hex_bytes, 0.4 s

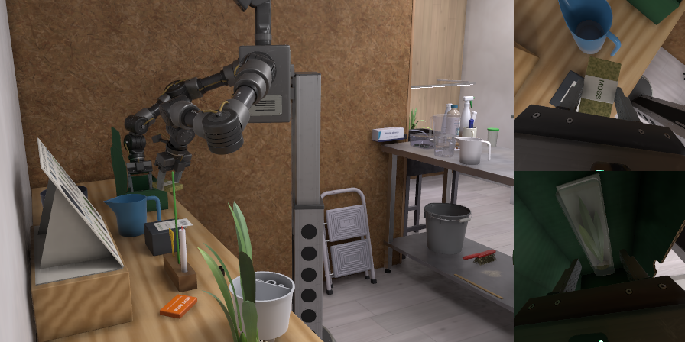R -502 565 2033, 15 93 -34, 91 0 41, 70. L -306 425 1604, -30 91 29, 70 0 72, 54. Base. Camera 624, 0 23 97, 100 2 0

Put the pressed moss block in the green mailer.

7238F04AE80B7CF927820BC89E8A2C759802969A38800800800
